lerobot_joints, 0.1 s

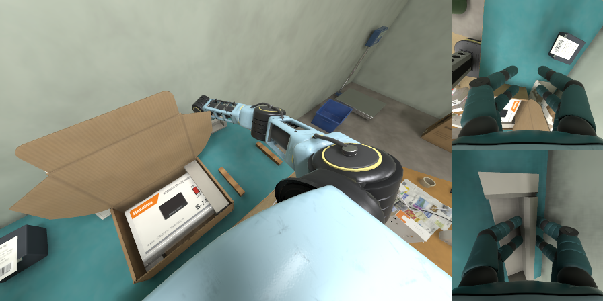R joints 60 30 -70 48 59 -56 23, 662 -297 34, 37 -2 -93, 93 -5 37, 14, tips 19 -16 131, 19 15 131, -19 16 131, -19 -16 131. L joints 41 125 -39 129 112 -70 -146, 331 424 301, 17 0 -98, 93 34 16, 30, tips 19 23 131, 19 -23 131, -19 -23 131, -19 24 131. Torso joints 710. Base. Head -38 54. Camera 109 -45 641, 46 -37 -81, -62 -78 0
{"right_j1.pos": 59.9, "right_j2.pos": 30.1, "right_j3.pos": -69.8, "right_j4.pos": 48.4, "right_j5.pos": 59.0, "right_j6.pos": -55.5, "right_j7.pos": 23.3, "right_grip.pos": 13, "right_thumb_x.pos": 18.6, "right_thumb_y.pos": -15.5, "right_thumb_z.pos": 131.0, "right_index_x.pos": 18.6, "right_index_y.pos": 15.1, "right_index_z.pos": 131.4, "right_middle_x.pos": -18.6, "right_middle_y.pos": 15.8, "right_middle_z.pos": 130.9, "right_ring_x.pos": -18.6, "right_ring_y.pos": -15.9, "right_ring_z.pos": 130.8, "left_j1.pos": 40.8, "left_j2.pos": 125.2, "left_j3.pos": -38.9, "left_j4.pos": 129.1, "left_j5.pos": 112.2, "left_j6.pos": -69.9, "left_j7.pos": -145.6, "left_grip.pos": 27, "left_thumb_x.pos": 18.6, "left_thumb_y.pos": 23.1, "left_thumb_z.pos": 130.7, "left_index_x.pos": 18.6, "left_index_y.pos": -22.8, "left_index_z.pos": 130.5, "left_middle_x.pos": -18.6, "left_middle_y.pos": -23.1, "left_middle_z.pos": 131.2, "left_ring_x.pos": -18.6, "left_ring_y.pos": 23.5, "left_ring_z.pos": 131.2, "t1.pos": 709.7, "forward.pos": 0.0, "left.pos": 0.0, "turn_left.pos": 0.0, "pan.pos": -38.4, "tilt.pos": 54.0}

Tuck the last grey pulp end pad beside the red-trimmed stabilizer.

{"right_j1.pos": 59.9, "right_j2.pos": 30.0, "right_j3.pos": -69.8, "right_j4.pos": 48.3, "right_j5.pos": 59.0, "right_j6.pos": -55.5, "right_j7.pos": 23.2, "right_grip.pos": 6, "right_thumb_x.pos": 18.5, "right_thumb_y.pos": -9.7, "right_thumb_z.pos": 129.1, "right_index_x.pos": 18.6, "right_index_y.pos": 5.2, "right_index_z.pos": 127.5, "right_middle_x.pos": -18.6, "right_middle_y.pos": 7.6, "right_middle_z.pos": 128.0, "right_ring_x.pos": -18.6, "right_ring_y.pos": -8.7, "right_ring_z.pos": 127.9, "left_j1.pos": 40.8, "left_j2.pos": 125.2, "left_j3.pos": -38.9, "left_j4.pos": 129.1, "left_j5.pos": 112.2, "left_j6.pos": -69.9, "left_j7.pos": -145.6, "left_grip.pos": 27, "left_thumb_x.pos": 18.6, "left_thumb_y.pos": 23.5, "left_thumb_z.pos": 130.7, "left_index_x.pos": 18.6, "left_index_y.pos": -22.8, "left_index_z.pos": 130.5, "left_middle_x.pos": -18.6, "left_middle_y.pos": -23.0, "left_middle_z.pos": 131.2, "left_ring_x.pos": -18.6, "left_ring_y.pos": 24.3, "left_ring_z.pos": 131.2, "t1.pos": 709.7, "forward.pos": 0.0, "left.pos": -0.1, "turn_left.pos": 0.0, "pan.pos": -38.3, "tilt.pos": 54.0}
